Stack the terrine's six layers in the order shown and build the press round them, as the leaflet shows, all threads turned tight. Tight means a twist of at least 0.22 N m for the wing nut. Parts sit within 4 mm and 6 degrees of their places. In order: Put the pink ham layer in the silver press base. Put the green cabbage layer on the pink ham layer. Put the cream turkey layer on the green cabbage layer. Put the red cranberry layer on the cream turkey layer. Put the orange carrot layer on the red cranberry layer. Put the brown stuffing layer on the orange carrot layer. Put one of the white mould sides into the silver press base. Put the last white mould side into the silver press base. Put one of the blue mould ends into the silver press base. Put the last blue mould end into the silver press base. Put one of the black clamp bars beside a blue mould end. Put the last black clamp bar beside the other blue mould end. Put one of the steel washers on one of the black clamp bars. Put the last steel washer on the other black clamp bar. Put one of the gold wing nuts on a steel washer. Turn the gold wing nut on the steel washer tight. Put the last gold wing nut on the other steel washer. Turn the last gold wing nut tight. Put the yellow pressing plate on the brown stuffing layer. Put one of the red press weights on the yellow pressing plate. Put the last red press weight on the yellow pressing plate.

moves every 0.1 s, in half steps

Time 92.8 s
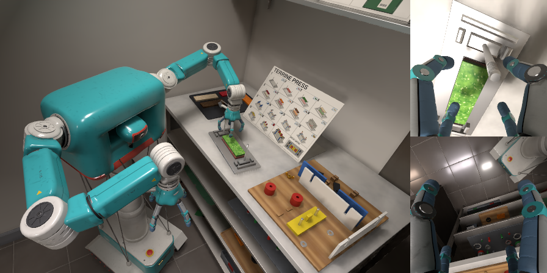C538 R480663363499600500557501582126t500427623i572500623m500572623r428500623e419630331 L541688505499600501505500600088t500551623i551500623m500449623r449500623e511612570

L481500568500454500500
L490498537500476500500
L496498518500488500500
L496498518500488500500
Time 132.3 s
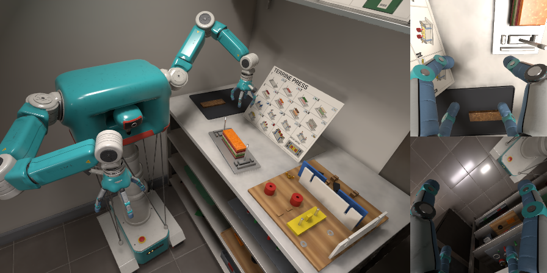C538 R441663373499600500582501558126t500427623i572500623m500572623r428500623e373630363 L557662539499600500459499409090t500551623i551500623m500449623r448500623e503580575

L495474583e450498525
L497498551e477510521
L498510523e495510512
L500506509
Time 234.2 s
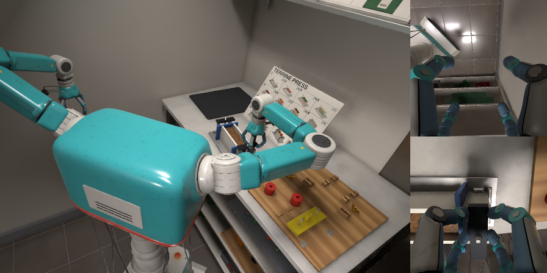C538 R563677463500600500459500409036t500475622i524500622m500524622r475500622e595626399 L358661492500600499405501530089t500551623i551500623m500449623r449500623e329583431

R499508498
R500508500
R500508500
R499506498m499489496r511500496
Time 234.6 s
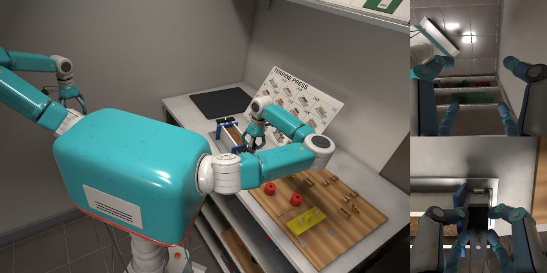C538 R563679463500600500459500409036t500475622i524500622m500524622r475500622e595627399 L358661492500600499405501530089t500551623i551500623m500449623r449500623e329583430

Rm499489496
Rm499489496
Rm499489496
Rm499489496
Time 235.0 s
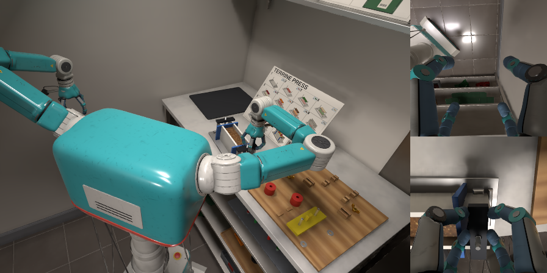C538 R563679463500600500459500409036t500475622i524500622m500524622r475500622e595628399 L358661492500600499405501530089t500551623i551500623m500449623r449500623e329583431

R500498500t500503499i495500499m499495498r506500498
Rt500499500i499500500m500499500r501500500
Rt500498500i501500500m500501500r498500500
Rt500497500i503500500m500502500r497500500
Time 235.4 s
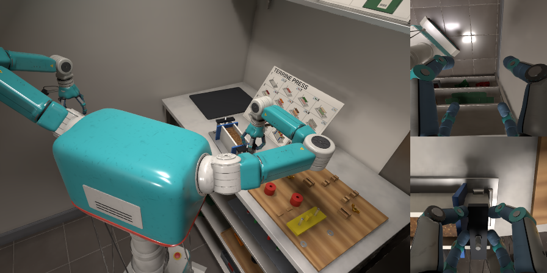C538 R563679463500600500459500409039t500473622i526500622m500526622r473500622e595627399 L358661492500600499405501530089t500551623i551500623m500449623r449500623e329583431

Rt500497500i504500500m500504500r496500500
Rt500495500i506500500m500507500r495500500
Ri506500500m500507500r495500500
Rt500497501i505500501m500505501r496500501
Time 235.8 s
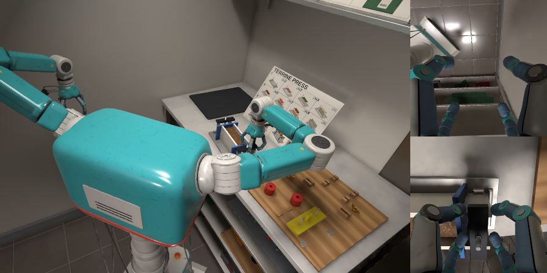C538 R563679463500600500459500409051t500468622i531500622m500532622r468500622e595628399 L358661492500600499405501530089t500551623i551500623m500449623r449500623e329583431

Rt500498501
hold
R499492498
R499484498r499500500
R499480498
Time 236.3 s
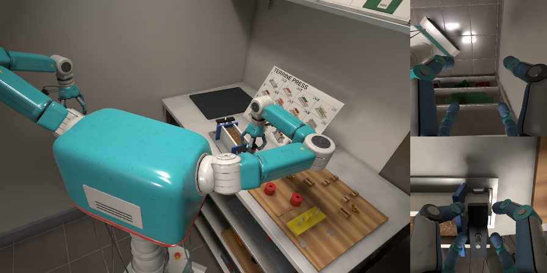C538 R563678463500600500459500409054t500466623i533500623m500534623r467500623e595627399 L358661492500600499405501530089t500551623i551500623m500449623r449500623e329583431

R499480498
R500484500
hold
hold
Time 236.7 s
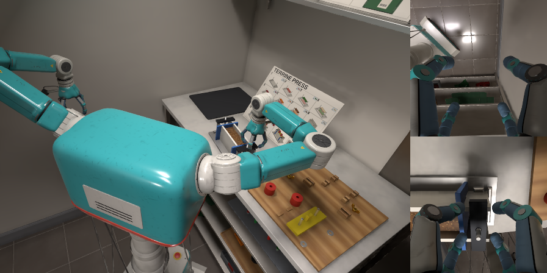C538 R563675463500600500459500409054t500466623i533500623m500534623r466500623e595626399 L358661492500600499405501530089t500551623i551500623m500449623r449500623e329583431

hold
Rt500498501i504500501m500502501r497500501
Rt500488503i514500502m500511503r486500502
Rt500476503i536500500m500525503r464500500
